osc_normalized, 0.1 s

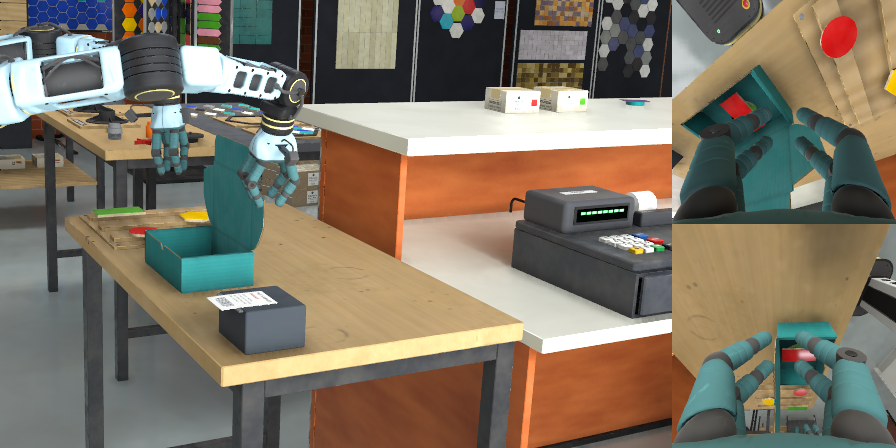R 585 -198 186, -1 25 -97, -100 0 1, 24, tips 19 -20 131, 19 20 131, -19 20 131, -19 -20 131. L 519 146 182, 8 -6 -99, 56 83 0, 25, tips 19 21 131, 19 -20 131, -19 -21 131, -19 20 131. Base. Camera -172 -1875 581, 46 85 -24, 88 -47 4

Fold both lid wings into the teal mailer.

[0.006, 0.079, -0.013, 0.000, 0.000, 0.000, 0.57, 0.000, 0.000, 0.000, 0.000, 0.000, 0.000, 0.000, 0.000, 0.000, 0.000, 0.000, 0.000, 0.076, 0.067, 0.002, -0.036, -0.028, -0.220, 0.66, 0.000, -0.023, -0.007, 0.000, 0.038, -0.013, 0.000, 0.039, -0.013, 0.000, -0.038, -0.013, 0.000, 0.000, 0.000]
